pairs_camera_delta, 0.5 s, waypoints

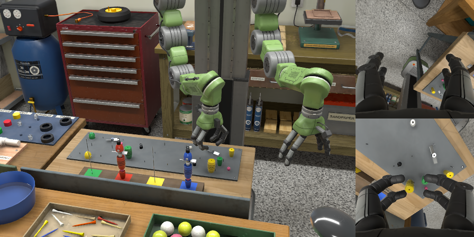R 118 102 1392, 2 87 50, 85 -27 44, 35, tips 19 -25 130, 18 25 131, -18 25 131, -18 -26 131. L 410 116 1203, 3 87 50, -95 18 -26, 126, tips 18 74 147, 18 -74 147, -18 -74 147, -18 74 147. Base. Camera 871, -2 -87 -50

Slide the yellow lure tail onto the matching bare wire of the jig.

R: position x=+107 y=+27 z=+55 rotation rx=+0.3 ry=+9.3 rz=+4.8 grip=+1 thumb thumb_x=+0 thumb_y=+0 thumb_z=+0 index index_x=+0 index_y=+0 index_z=+0 middle middle_x=+0 middle_y=+0 middle_z=+0 ring ring_x=+0 ring_y=+1 ring_z=+0 | L: position x=+0 y=+0 z=+0
